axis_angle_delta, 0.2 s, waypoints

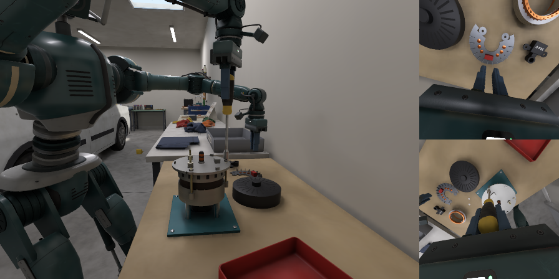R 502 32 340, -1 2 -100, -13 -99 -2, 29. L 573 336 132, 0 0 -100, -46 89 0, 15. Base. Camera 588 -521 327, -23 95 -19, 97 24 0

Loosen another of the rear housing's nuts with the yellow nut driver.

right position: 0.0 0.0 -0.2; rotation: -0.01 0.02 -1.00 22.9; gripper: 0.0
left position: 0.0 0.0 0.0
base: 0.0 0.0 0.0
